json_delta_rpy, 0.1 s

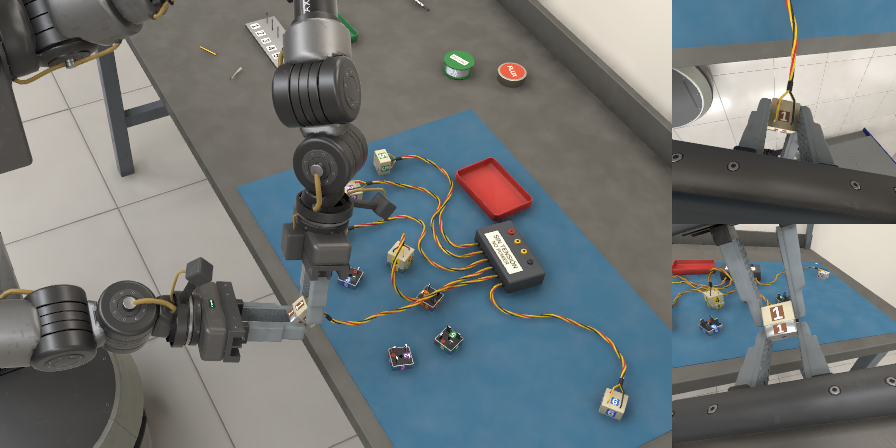R 530 394 89, 30 93 -24, 92 -22 31, 28. L 530 422 108, 27 -23 -94, 93 -20 31, 28. Camera 1160 91 1061, -58 33 -75, 46 89 4

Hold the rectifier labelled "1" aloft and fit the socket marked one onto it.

{"right": {"grip": 0.00}, "left": {"position": {"x": 0.3, "y": 5.4, "z": 3.4}, "rotation": {"roll": 0.5, "pitch": 0.1, "yaw": 0.0}, "grip": 0.00}}
